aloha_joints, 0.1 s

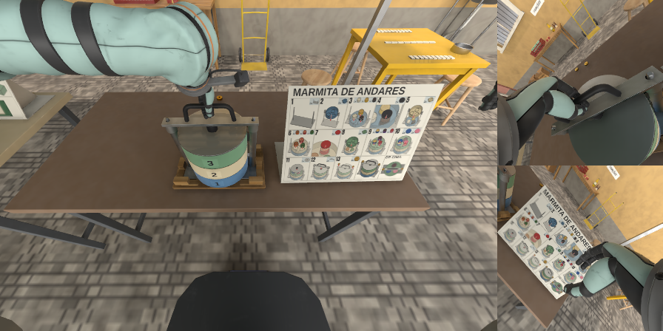R joints 125 125 -85 119 133 -90 41, 399 -413 336, 0 1 -100, 99 17 0, 42, tips 13 12 105, 17 66 105, 3 67 105. L joints 117 57 -84 113 108 -106 131, 523 96 241, -2 -1 -100, -96 -27 2, 0, tips 12 -41 102, 19 -44 105, 3 -38 104. Torso joints 180. Base. Head 0 43. Camera 182 -1 505, 57 0 -82, 0 -100 0
[2.037, 0.991, -1.458, 1.967, 1.887, -1.845, 2.282, 0.00, 0.012, -0.041, 0.102, 0.019, -0.044, 0.105, 0.003, -0.038, 0.104, 2.189, 2.174, -1.489, 2.078, 2.323, -1.575, 0.709, 0.52, 0.013, 0.012, 0.105, 0.017, 0.066, 0.105, 0.003, 0.067, 0.105, 0.180, 0.000, 0.000, 0.000, 0.000, 0.750]

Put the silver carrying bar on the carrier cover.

[2.038, 0.991, -1.458, 1.967, 1.888, -1.845, 2.282, 0.00, 0.012, -0.038, 0.102, 0.019, -0.045, 0.104, 0.004, -0.040, 0.104, 2.189, 2.174, -1.489, 2.078, 2.323, -1.575, 0.709, 0.53, 0.013, 0.011, 0.105, 0.017, 0.066, 0.105, 0.003, 0.067, 0.105, 0.180, 0.000, 0.000, 0.000, 0.001, 0.750]
